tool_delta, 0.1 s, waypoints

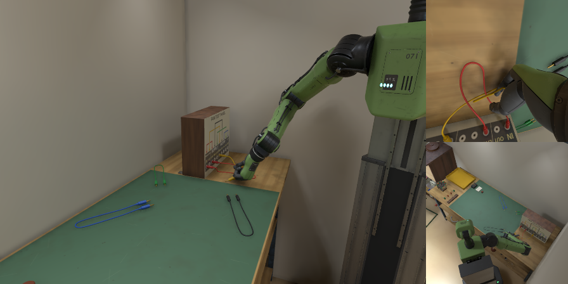R 103 442 1046, -59 34 73, -9 87 -48, 9, tips 15 30 125, 15 64 125, 6 43 74, -10 40 66. Base. Camera 478, 0 28 96, 100 -1 0

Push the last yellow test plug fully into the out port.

R501500486t500500500i500500500m500500500r500500499 B500500499
